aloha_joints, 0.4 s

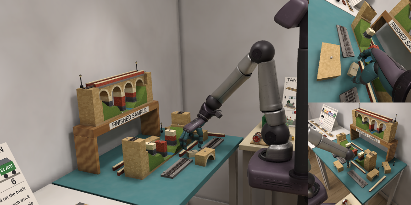R joints 12 10 -5 124 62 44 -110, 437 18 51, 6 7 -100, 68 73 9, 63, tips 15 8 124, 24 85 126, 6 85 125, -10 40 66, -22 39 59. Torso joints 530. Camera -161 1477 643, 46 -86 -23, -88 -46 -6
[0.214, 0.171, -0.082, 2.168, 1.087, 0.766, -1.919, 0.65, 0.015, 0.008, 0.124, 0.024, 0.085, 0.126, 0.006, 0.085, 0.125, -0.010, 0.040, 0.066, -0.022, 0.039, 0.059, 0.530]

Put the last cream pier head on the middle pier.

[0.228, 0.232, -0.068, 2.190, 1.169, 0.732, -2.030, 0.56, 0.015, 0.013, 0.124, 0.024, 0.080, 0.126, 0.006, 0.080, 0.125, -0.010, 0.040, 0.066, -0.021, 0.039, 0.059, 0.530]
